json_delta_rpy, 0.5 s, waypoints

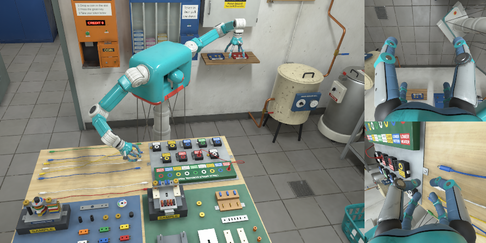R 243 -525 78, 43 50 -75, -88 5 -47, 30, tips 0 -21 123, 21 0 123, 0 22 123, -21 0 123. L 327 426 425, 0 0 -100, 0 -100 0, 126, tips 0 73 123, 73 0 123, 0 -73 123, -73 0 123. Base. Camera 1131 -1393 1267, -45 66 -60, 81 59 4

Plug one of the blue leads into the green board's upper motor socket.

{"right": {"position": {"x": 22.6, "y": -22.0, "z": -62.9}, "rotation": {"roll": 0.1, "pitch": 0.0, "yaw": 1.6}, "thumb": {"thumb_x": 0.0, "thumb_y": 0.2, "thumb_z": 0.2}, "index": {"index_x": 0.6, "index_y": 0.0, "index_z": -0.2}, "middle": {"middle_x": 0.0, "middle_y": 0.4, "middle_z": -0.1}, "ring": {"ring_x": 0.5, "ring_y": 0.0, "ring_z": -0.6}}, "left": {"position": {"x": 0.5, "y": -0.5, "z": 0.0}}}
